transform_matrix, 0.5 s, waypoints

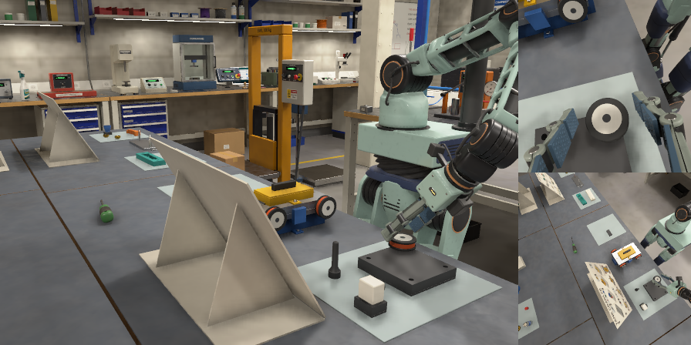R 311 265 69, -1 -64 -77, -100 0 1, 77. Base. Camera 1074 888 442, -52 -82 -26, -84 54 0
matrix: 0.012 -1.000 -0.007 0.311 -0.767 -0.004 -0.642 0.265 0.642 0.013 -0.767 0.069; gripper: 0.077
base: 0.000 0.000 0.000

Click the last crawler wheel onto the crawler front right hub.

matrix: 0.011 -1.000 -0.005 0.312 -0.768 -0.005 -0.640 0.264 0.640 0.011 -0.768 0.046
